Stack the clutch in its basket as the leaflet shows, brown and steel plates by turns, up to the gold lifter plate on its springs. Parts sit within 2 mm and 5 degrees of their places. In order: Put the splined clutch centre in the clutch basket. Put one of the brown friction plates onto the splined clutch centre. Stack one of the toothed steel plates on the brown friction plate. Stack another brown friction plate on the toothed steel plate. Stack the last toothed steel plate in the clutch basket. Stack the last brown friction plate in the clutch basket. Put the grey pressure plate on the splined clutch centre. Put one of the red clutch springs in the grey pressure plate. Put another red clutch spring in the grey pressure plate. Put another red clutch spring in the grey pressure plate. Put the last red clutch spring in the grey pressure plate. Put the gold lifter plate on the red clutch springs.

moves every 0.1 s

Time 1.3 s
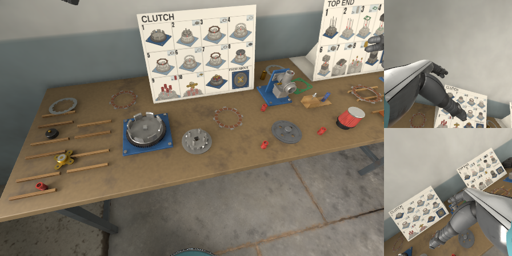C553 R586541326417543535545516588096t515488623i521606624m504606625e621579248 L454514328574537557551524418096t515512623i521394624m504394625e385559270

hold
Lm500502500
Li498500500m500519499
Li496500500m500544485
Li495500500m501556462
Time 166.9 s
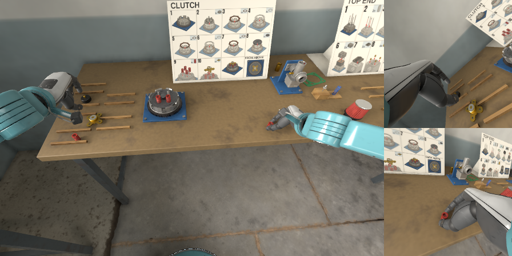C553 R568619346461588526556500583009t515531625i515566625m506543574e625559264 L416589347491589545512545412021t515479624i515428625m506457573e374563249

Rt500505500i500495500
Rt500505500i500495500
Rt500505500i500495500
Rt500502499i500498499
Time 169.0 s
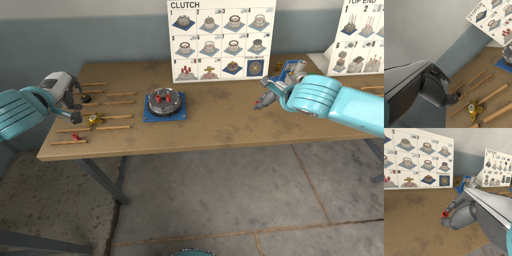C553 R552600351461588526555500583003t515536624i516562625m506544563e618558276 L416589347491589545512545412021t515479624i515428625m506457573e374563249

R453475514e467501536
R453477514500499500500e464498536
R452480515500499500500e461498534
R451484515500498500500
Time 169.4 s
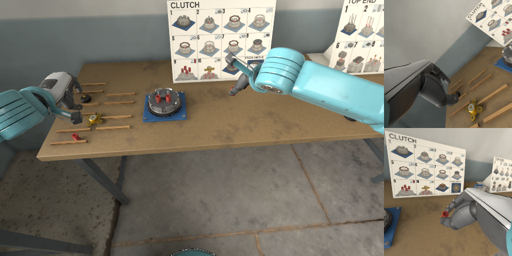C553 R530589358460588525553500585003t515536624i516562625m506545563e603558291 L416589347491589544512545412021t515479624i515428625m506457573e374563249

R449489516
R449494516500499500500
R448500516500498500500e452498520
R449504516e453498516
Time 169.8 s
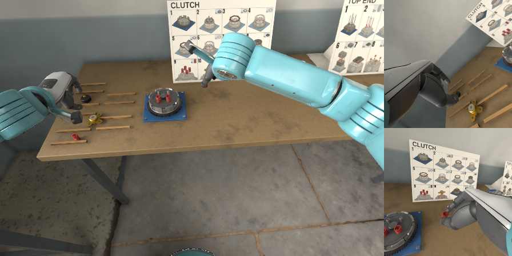C553 R508588365459588523551501586003t515536624i516562625m506545563e583558301 L416589347491589545512545412021t515479624i515428625m506457573e374563249

R450510515501499500500e452501512
R450514515501499500500e451502508
R450516515501498500500
R451518515
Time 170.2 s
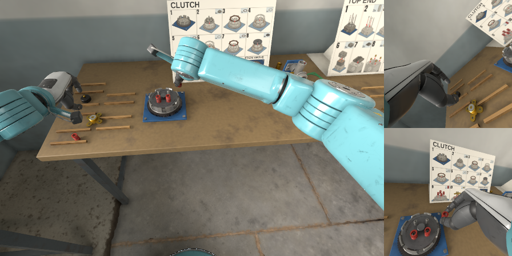C553 R487593371459589523549500587003t515536624i516562625m506545563e562558305 L416589347491589545512545412021t515479624i515428625m506457573e374563249

R454518514501499501500
R459517512501499501500e453494495
R471513509e465489496
R482507507501499500500e477489498
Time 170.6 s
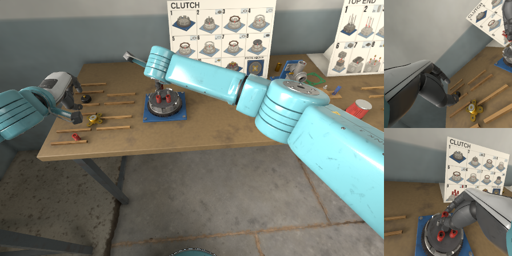C553 R471600375459588523548500587003t515536624i516562625m506545563e542556303 L416589347491589545512545412021t515479624i515428625m506457573e374563249

R491504504e488492499
R495502502e494494500
hold
hold
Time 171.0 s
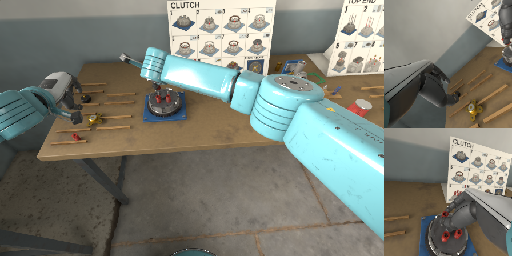C553 R469600376459588523548500588003t515536624i516562625m506545563e539554303 L416589347491589545512545412021t515479624i515428625m506457573e374563249

R500500501
hold
hold
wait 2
R500501499t502510497i501490497
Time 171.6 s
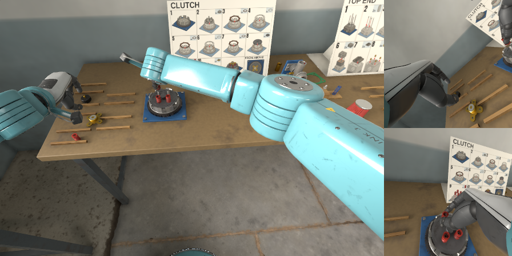C553 R469600376459588523548500588003t515536624i516562625m506545563e539554303 L416589347491589545512545412021t515479624i515428625m506457573e374563249

R500503499
R499505499499500501500
R499505499
R499505498
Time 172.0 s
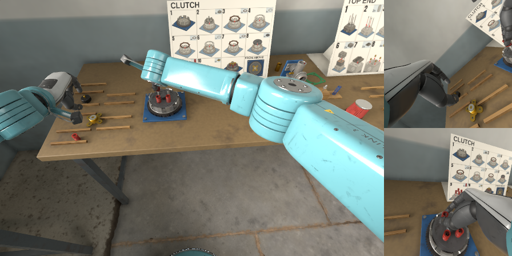C553 R469602376458588522548501588003t516536624i516562625m506545563e538555303 L416589347491589545512545412021t515479624i515428625m506457573e374563249

R500505499
R500506500
R500506500
R500506500
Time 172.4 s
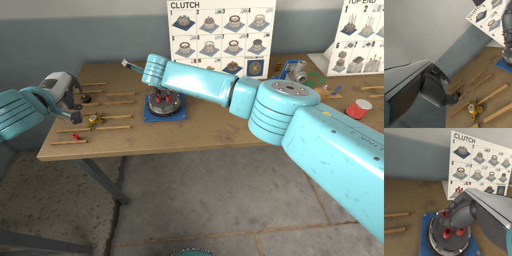C553 R469605375458588522548501588003t516536624i516562625m506545563e538556302 L416589347491589545512545412021t515479624i515428625m506457573e374563249

R500505500
R500505500
R500505500
R500506500
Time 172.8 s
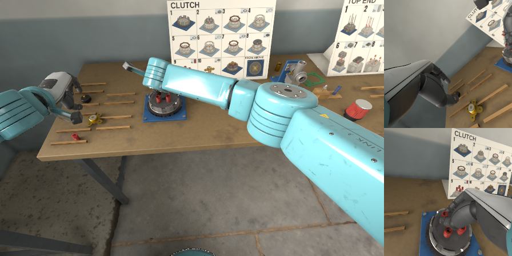C553 R469607375458588522548501588003t516536624i516562625m506545563e538557302 L416589347491589545512545412021t515479624i515428625m506457573e374563249

R500506500
R500505500
hold
R500500500
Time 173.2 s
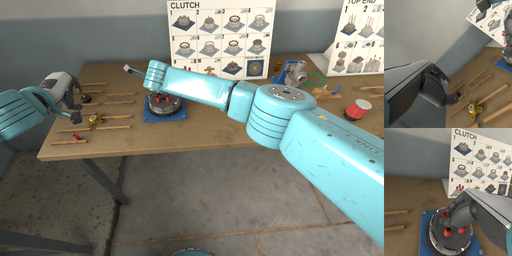C553 R469608375458588522548501588003t516536624i516562625m506545563e537558302 L416589347491589545512545412021t515479624i515428625m506457573e374563249

hold
hold
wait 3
R500500500t500507498i501492498 L496502496498497496500
R500499500t500502499i500497499 L491504492496494492500
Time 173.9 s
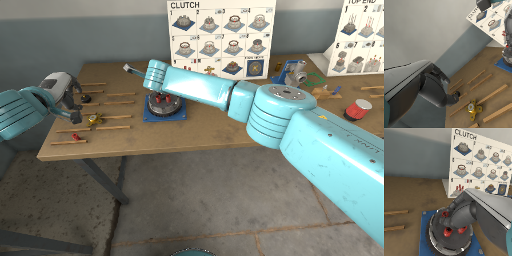C553 R469608375458588522548501588003t516535624i516562625m506545563e538558302 L416590346492590544514544411021t515479624i515428625m506457573e374563248

R500498500t500499500i500501500 L487506489494492489500m500500501
R500498500t500499500i500501500 L485507488494491487500
R500497500t500498500i500502500 L484508487494490486500
R501496500t500498500i500502500 L484510487494490486500
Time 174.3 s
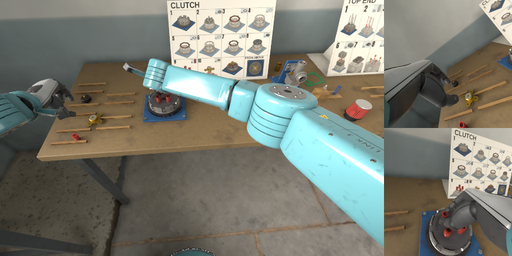C553 R469607375458588522548501588006t516534624i515564625m506545563e538557302 L410593341504593536533533411021t515479624i515428625m506457574e371560243

R503491499t500493500i500506500m500500502 L484511487494490486500
R507485497500499499500t500493500i500505500m500498504 L484513486495490485500
R519482495501498497500i500502500m500499507 L483515486496490485500
R532483494502497494500t499497500m500499507 L483517486496490485500
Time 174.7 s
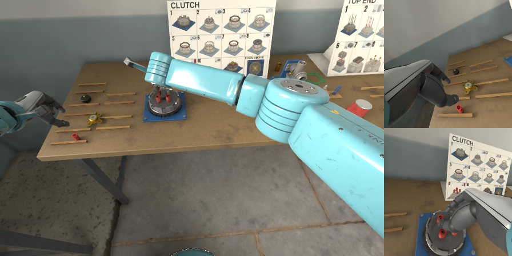C553 R473601374460589522547499588014t516527624i515569625m506543567e544556304 L404598335519593531551517416021t515479624i515428625m506457574e368555237

R543486493503495492500m500500506e548493508 L485518486497490485500
R549487491504494490500m500501505e553491506 L486517487497491486500
R553488490504494489500m500500502e554490502 L489513490498493490500
R553488491504493489500m500501502e552489498 L492508494499496494500
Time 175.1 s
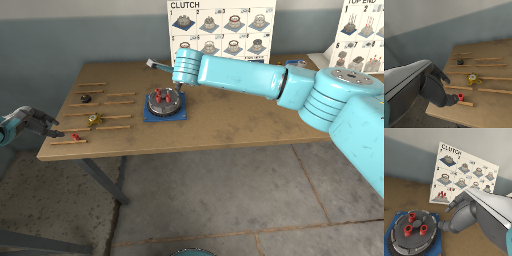C553 R493595371470592525539488591015t515526624i515568625m506543573e565552306 L399605330533589530563503423021t515479624i515428625m506457574e366550231

R554489491504493489500m500500501e551489494 L496505497499498497500
R554490490504494489500e550489490 L498503498499499498500
R554492490504494489500e548490487
R554493491505494489500e548490483
